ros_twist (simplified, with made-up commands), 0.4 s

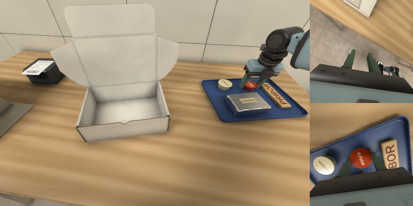R 636 -507 821, 14 -4 -99, -21 -98 1, 57. L 332 462 948, 35 -2 -94, -1 -100 1, 36. Base. Head -10 45. Camera 227 -14 1201, 70 -12 -71, -17 -98 0

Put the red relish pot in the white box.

right_twist: {linear: {x: -0.002, y: 0.001, z: 0.071}, angular: {x: 0.00, y: 0.00, z: 0.00}}
right_gripper: {position: 0.051}
left_twist: {linear: {x: 0.000, y: 0.000, z: 0.000}, angular: {x: 0.00, y: 0.00, z: 0.00}}
left_gripper: {position: 0.036}
cmd_vel: {linear: {x: 0.000, y: 0.000}, angular: {z: 0.000}}
head: {pan: 0.00, tilt: 0.00}
